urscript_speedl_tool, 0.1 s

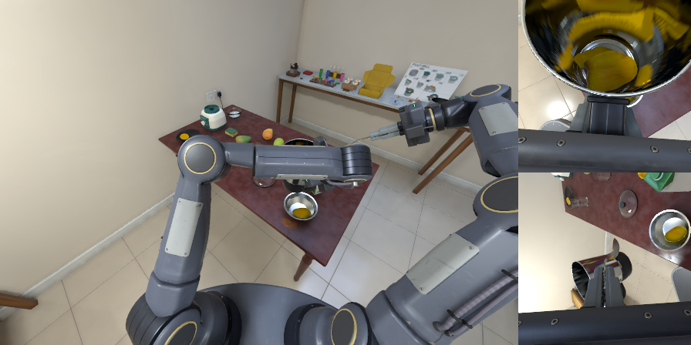R 371 319 473, -71 61 35, 54 79 -29, 2. L 165 442 388, -16 84 52, 96 0 29, 27. Base. Head 6 46. Camera 1583, 0 72 70, 100 0 0

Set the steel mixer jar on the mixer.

speedl(in_tool([0.004, -0.005, 0.009, 0.00, 0.00, 0.00]), a=5) # right
rq_move(254) # right
speedl(in_tool([0.006, -0.004, 0.007, 0.00, 0.00, 0.00]), a=5) # left
rq_move(254) # left
set_base([0.072, 0.095, -0.01])
set_head([0.00, 0.00])
